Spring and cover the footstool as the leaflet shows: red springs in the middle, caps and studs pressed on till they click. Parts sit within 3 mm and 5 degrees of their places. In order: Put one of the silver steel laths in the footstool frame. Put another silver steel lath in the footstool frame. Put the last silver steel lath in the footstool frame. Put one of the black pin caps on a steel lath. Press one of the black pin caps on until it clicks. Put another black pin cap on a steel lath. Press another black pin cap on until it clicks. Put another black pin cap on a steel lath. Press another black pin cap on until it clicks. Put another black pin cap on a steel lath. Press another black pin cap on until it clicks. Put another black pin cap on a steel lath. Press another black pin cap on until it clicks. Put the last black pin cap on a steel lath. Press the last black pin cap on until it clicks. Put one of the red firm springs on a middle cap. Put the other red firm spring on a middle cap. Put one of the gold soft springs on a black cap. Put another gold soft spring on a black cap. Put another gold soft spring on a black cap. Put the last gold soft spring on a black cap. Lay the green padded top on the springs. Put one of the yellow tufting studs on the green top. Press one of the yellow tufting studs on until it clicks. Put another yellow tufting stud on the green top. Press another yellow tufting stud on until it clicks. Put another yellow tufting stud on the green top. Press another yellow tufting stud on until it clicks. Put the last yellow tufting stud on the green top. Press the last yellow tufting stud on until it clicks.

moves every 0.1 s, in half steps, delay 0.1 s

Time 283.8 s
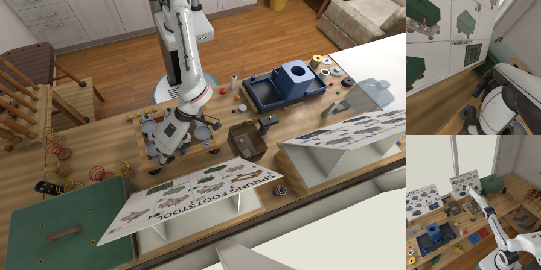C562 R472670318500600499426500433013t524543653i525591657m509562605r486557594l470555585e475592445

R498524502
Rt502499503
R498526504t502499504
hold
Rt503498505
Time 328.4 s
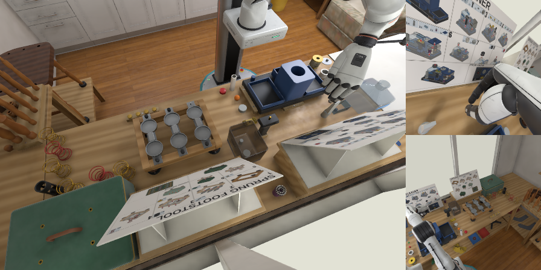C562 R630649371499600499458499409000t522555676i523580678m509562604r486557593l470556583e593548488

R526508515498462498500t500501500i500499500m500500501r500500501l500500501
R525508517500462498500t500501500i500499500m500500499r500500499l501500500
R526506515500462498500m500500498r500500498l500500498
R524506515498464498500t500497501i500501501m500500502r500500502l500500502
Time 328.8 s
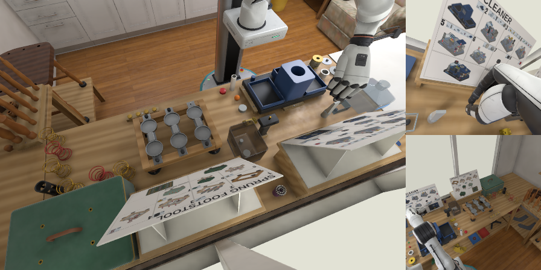C562 R636651374499600499482498402000t522556676i523578678m509562603r486557592l470556583e591545491

R524508515498464498500m500500503r500500503l500500502
R524510515499462496500m500500503
R524508513501462496500l501500501
R522508514500464498500m500500501
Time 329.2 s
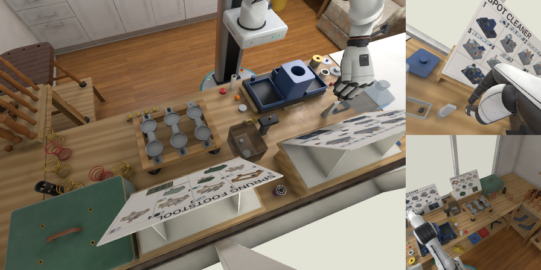C562 R642653377499600498511498401000t522554677i523579679m509562604r486557593l469556584e590544492

R522510514498464498500
R522510514499464496500
R520508512501466496500
R520510512500468498500
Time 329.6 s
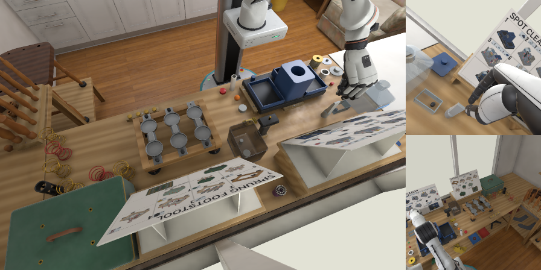C562 R648656380500600497541497409000t522554677i523579679m509562605r486557594l470556585e589545491

R522510512500468498500
R522512512501466496500
R522512510501464496500
R522512512501462496500
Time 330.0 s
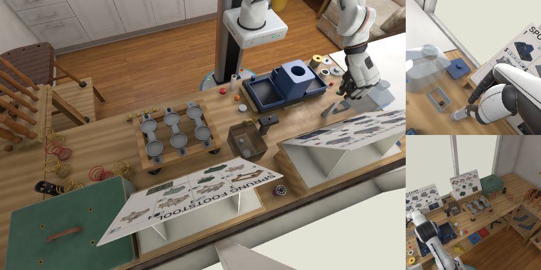C562 R653659382501600497563497422000t522554677i523579679m509562605r486557594l470556585e589546488

R522514512501462496500
R522516512501462496500
R522518512501462496500
R522518510501462496500
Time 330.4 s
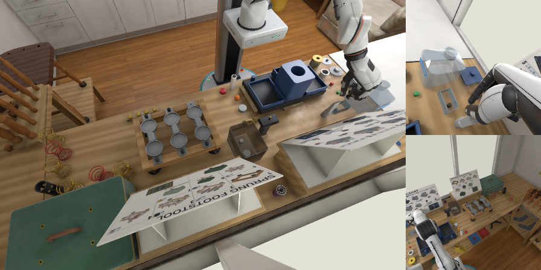C562 R658663385502600497582497444000t522554677i523579679m509562605r486557594l470556585e590549483

R520520512501464496500
R518522512501464496500
R517522509503462496500
R515522509503462496500
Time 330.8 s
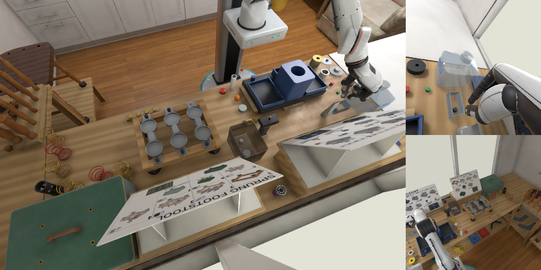C562 R663667387503600497595496469000t522554677i523579679m509562605r486557594l470556585e592554476

R513524509501462496500
R511526508500462498500
R511528506502464498500
R509528506502464498500
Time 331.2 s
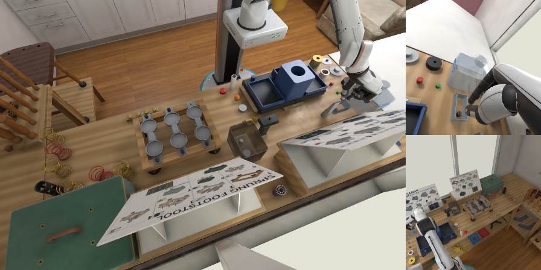C562 R667673388505600499600495498000t522554677i523579679m509562605r486557594l470556585e595562469

R505530505502462498500
R504530503503464496500
R502524502502470498500
R498510502
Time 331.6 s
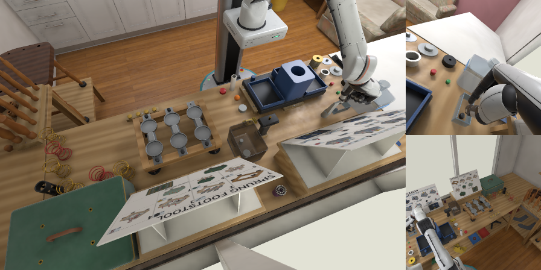C562 R668679389505600501597495523000t522554677i523579679m509562605r486557594l470556585e599573461

R500500502
R498498502500500498500
hold
hold
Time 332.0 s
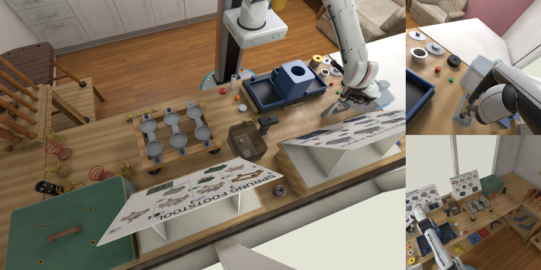C562 R669682389506600502594494533000t522554677i523579679m509562605r486557594l470556585e599576459

R499502494
R498508487
R498516489
R499518496500502500500
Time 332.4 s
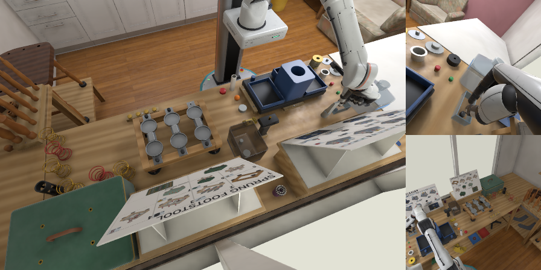C562 R669683388506600502594494533000t522554677i523579679m509562605r486557594l470556585e599578458

R498518500
R498514502
R498512502
R500508502
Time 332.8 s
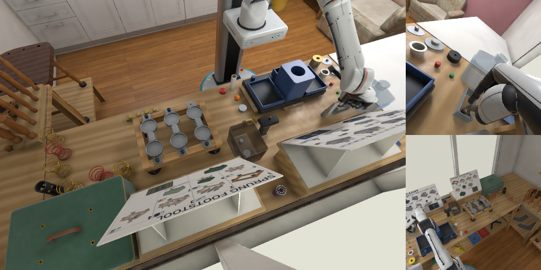C562 R669687387506600502595494532000t522554677i523579679m509562605r486557594l470556585e600580456

R500504502
R498500502
hold
hold
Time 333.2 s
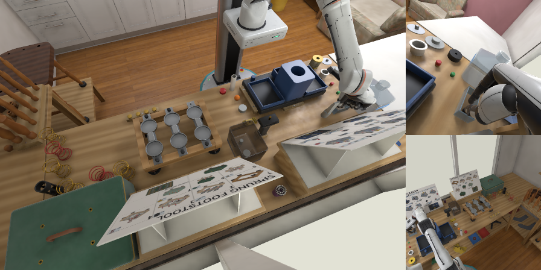C562 R669688387506600502595494532000t522554677i523579679m509562605r486557594l470556585e600581456

hold
R500500502
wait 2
R500500502
R502500502
R503500505500500498500t499500500
R505500505
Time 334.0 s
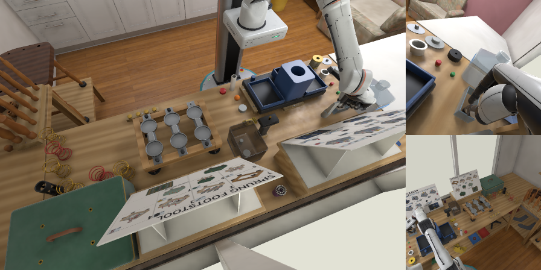C562 R669688387506600502595494532000t522553677i523579679m509562605r486557594l470556585e600581456

R505500505501500496500
R507500507t500501499
R505500507
R507500507500500498500
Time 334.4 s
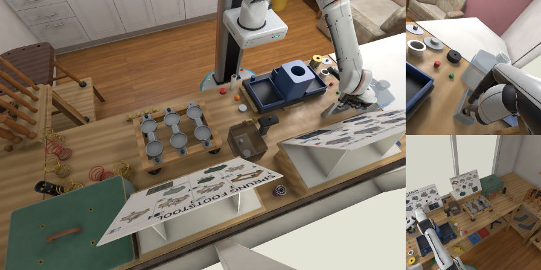C562 R670688388508600502594492532000t521554677i523579679m509562605r486557594l470556585e600581456

R505498505501500496500
R503498505
hold
Rt501499501
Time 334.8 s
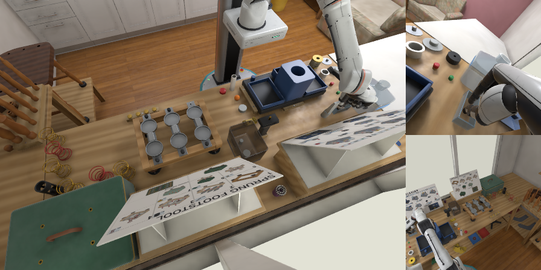C562 R672688389509600503594491532000t521554676i523579679m509562605r486557594l470556585e601581456

hold
hold
hold
R498492500
R498486500500496500500t500498500i500502500
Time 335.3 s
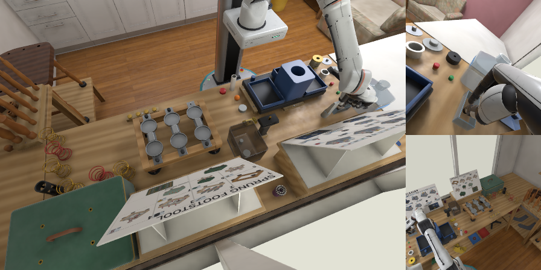C562 R672689389509600503594490532000t522553677i523579679m509562605r486557594l470556585e601581456

R496484499500484500500t500494500i499506500
R492490499500472500500
R491496496500466502500
R491502496499468504500t500499500
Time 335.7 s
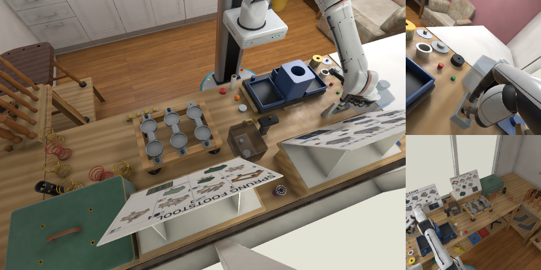C562 R671686389509600503588491546004t521548677i522584678m509562606r486557594l470556585e601584455

R494506499502480502500
R498510502
R498510502
R498508502
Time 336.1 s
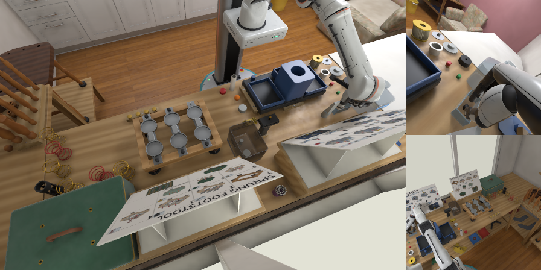C562 R670688388507600505582492556004t522548677i522585679m509562606r486557594l470556585e603592452

R498504502
hold
hold
R498502502
R496504501
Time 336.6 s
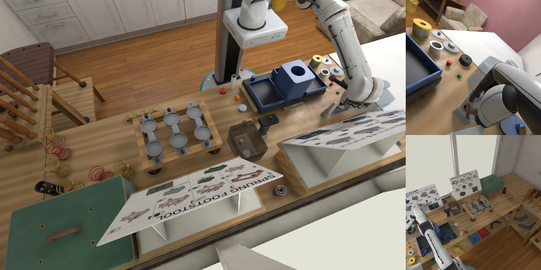C562 R670689388507600505582492556004t522548677i522585679m509562606r486557594l470556585e603593451

R496504501
R496504499
hold
R498500502
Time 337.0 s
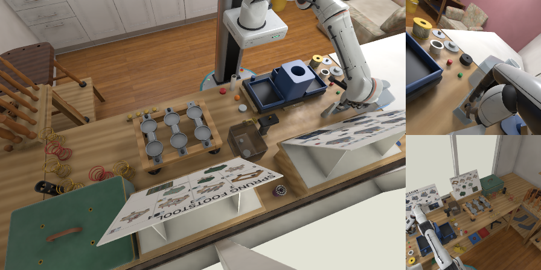C562 R670690388507600505582492556003t521549676i522585679m509562606r486557594l470556585e603594451

Rt500496501
hold
Rt500499500i500498499
Ri500499500
R496500501498500500500i500499500
R498502502498498502500t500499501
Rt500498501
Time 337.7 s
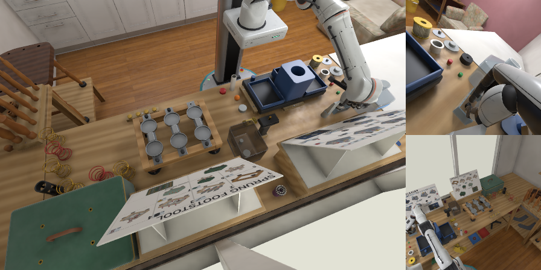C562 R670690388506600504582493556000t521551676i522583678m509562606r486557594l470556585e603593452

R500504502500498502500
R498504502498498502500t500498501
hold
R498502502500500500500t500497501
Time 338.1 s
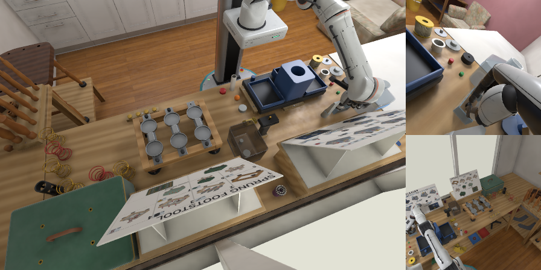C562 R670691388504600503582495557000t521551676i522583678m509562606r486557594l470556585e604593452

hold
Rt500497500
hold
hold
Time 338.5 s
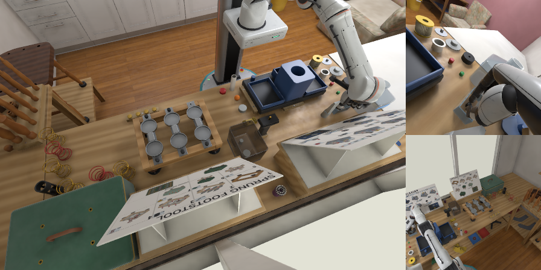C562 R670691388504600503582495558001t521551677i522583678m509562606r486557594l470556585e604593452

R498504502t500496501
hold
R498506502t500500501i500497500
Rt500504500i501495500
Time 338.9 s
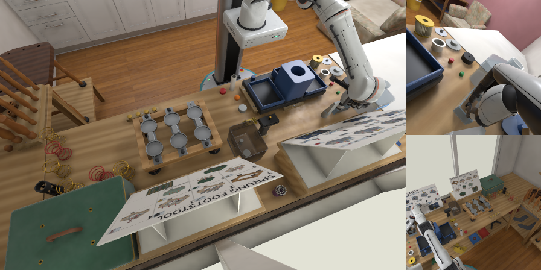C562 R670691388504600502582496558001t521550677i522583678m509562606r486557594l470556585e604593452

Rt500501500i500499500
Rt500504498i500496498m500500498r500500498l500500498
Rm500500496r500500496l500500496
Ri501496499m500499495r500500496
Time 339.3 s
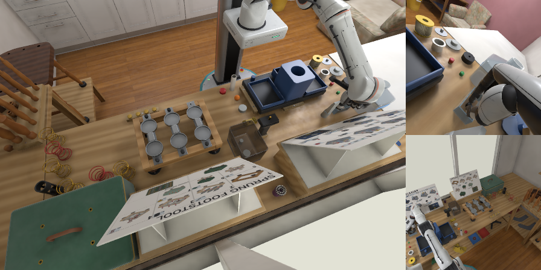C562 R670691388504600503582495558000t521552677i522582678m509562605r486557593l470556584e604593452

Rm500500495r500500496l500501497
hold
Rt500502500m500500497r500501497l500501498
R500502502
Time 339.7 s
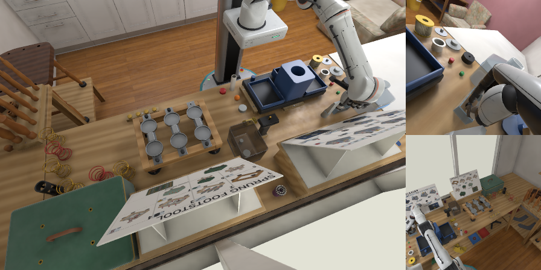C562 R670691388504600503582495558000t521552676i523582679m509562599r486557588l469557580e604593452

R498498502
R498494502
R498484502
R500472502t501504499i500496499m500500499
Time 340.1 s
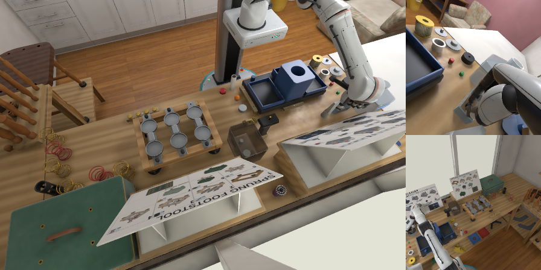C562 R670690388504600503582495558000t521552677i523581678m509562598r486558586l469557578e604593452

R500452502
R498436502l501500499
R496424499500502500500t500499501i500501501m500500509r500499507l501498506
R494452501t499502501i500498501
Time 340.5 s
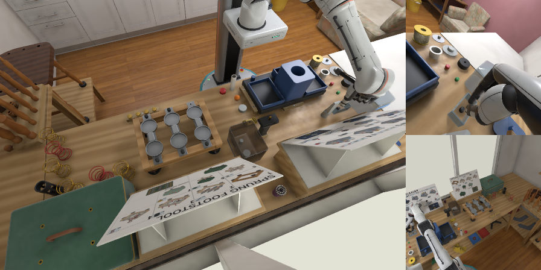C562 R670679388504600502582495557000t522555676i523578677m509562597r486558587l470557578e603588453

R496482501i500497501
Rt500505500i501495500
Rt501504499i501495498m500500499r499500500l500500499
Rt500505499i501494498m500500496r499501497l500501497
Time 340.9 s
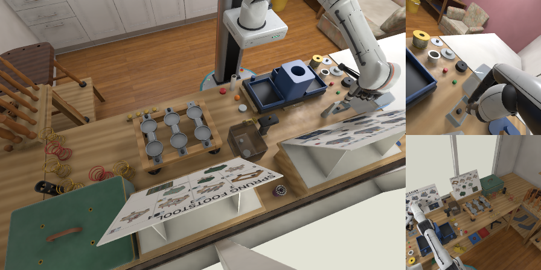C562 R669675388504600503582495557000t521557677i523576679m509562606r486557593l470555584e602586454

Rt500505498m500499495r500500496
R498502502t500505499l501500498
R500512502500498500500t500500499i500499499m499500500r500499500l501500500
R501522504500496500500t500494500i499506500m500501503r500500503l500500502
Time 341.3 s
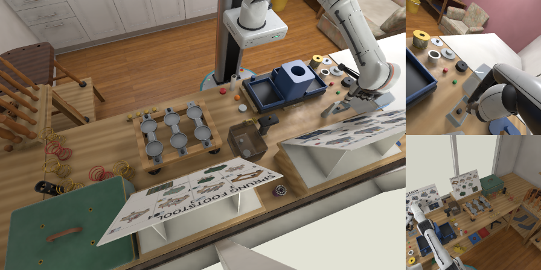C562 R669676388504600503582495557000t521558677i523575679m509561601r486557590l470556581e603586454

R502530502500496500500t500490500i499511500m500500503r500500503
R498534502i499509500m500500503r500500503l500500502
R498534502
R498530502
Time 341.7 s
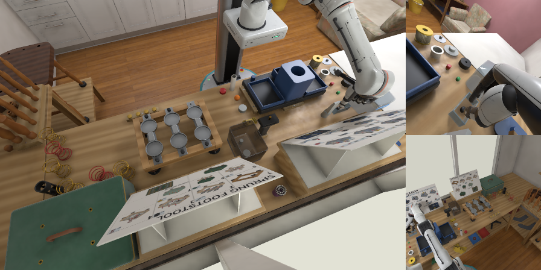C562 R670683388504600503581495559003t521548677i522584678m509562605r486557593l469556584e604590453

R498524502l501500501
R498518502
R500514502
R498510502
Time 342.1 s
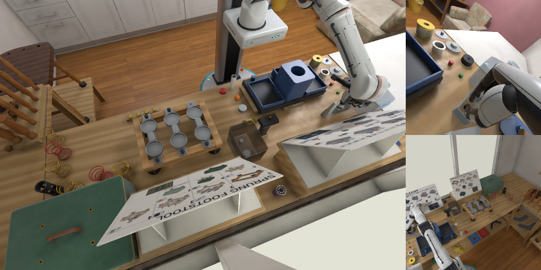C562 R670689388504600503581495559004t521548677i522585678m509562605r486557594l470556585e604593452

R498506502
R498504502
hold
hold
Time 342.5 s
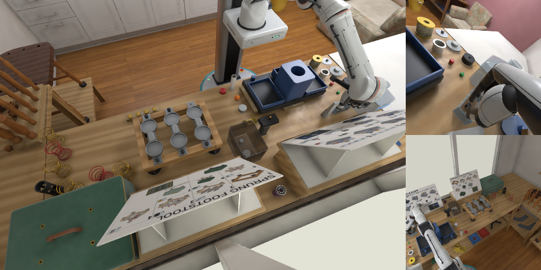C562 R670690388504600503581495559003t521549676i522585678m509562605r486557594l470556585e604593452

hold
R500500502t500498500
R500502502
R500500502t500497500
Rt500497501
hold
Rt500497501
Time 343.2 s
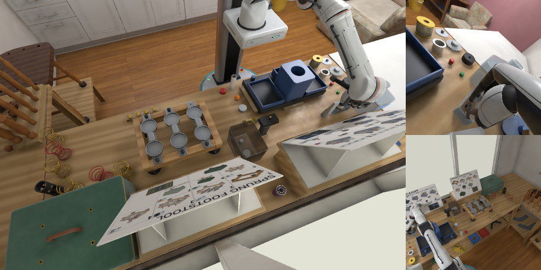C562 R670691389504600503581495559004t521548676i522585678m509562605r486557594l470556585e604594452

R498500502t500501500i500499500
Rt500503499i500497499m500500499r500500499l500500499
R498502502t500505499i500495499m500500495r500500496l500500496
R498504502i500497499
Rt500501500m500500495r500500496l501500496
R498504502t500501500m500500496r500501497l500501497
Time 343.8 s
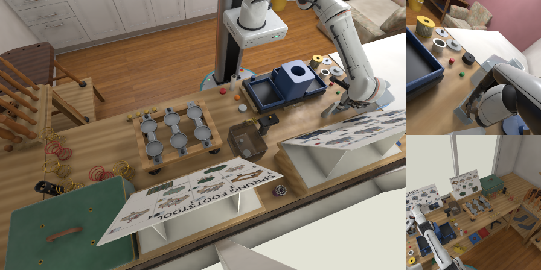C562 R670691389504600503581495559000t521551676i523581677m509562602r486557591l470556582e604594452

R498506502r500501497
Rt500502500m500500498l500501498
Ri500498499m500500498r499501498
Rt501502499m500500497r499501498
Rr500502498l501500499
Ri500498500
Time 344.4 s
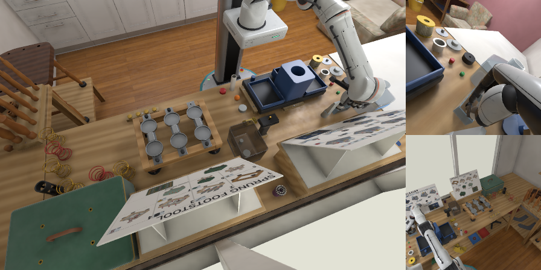C562 R670691388504600503581495559000t521552676i523581677m509563595r486558585l469557577e604594452

Rt500501500i500499500
R498506502t500500501m500500501r500500501l500500501
R498508502t500499500i500500501m500500503r499499502l500499502
Rm500499503r499499503
Rt500499500m500500503l501499502
Ri500499499m500500503r500500502l501500502
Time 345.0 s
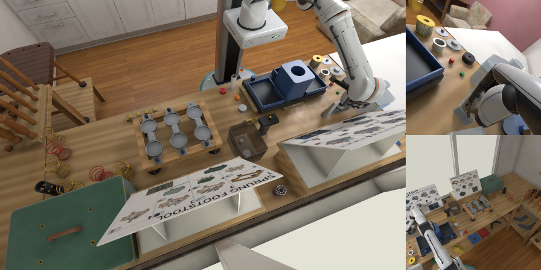C562 R670691388504600503581495559000t521552676i523583679m509562598r486558587l469556579e604594452

Rt500498501i500500499r500500502
Rm500500502l500500502
Rm500500502r500499502
hold
R497508504t500499500i500497499
R497510504t501503499i501493498m500500498r500501498l501500498
